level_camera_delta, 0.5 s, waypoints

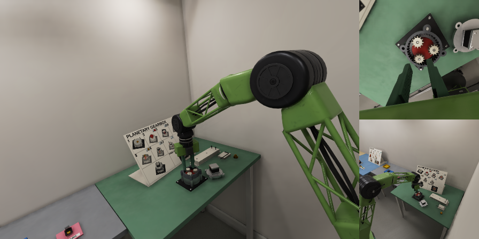R -7 458 755, -1 100 0, 95 1 32, 32. Camera 548, -3 26 97, 99 11 0

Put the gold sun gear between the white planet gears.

R508494506500500499500
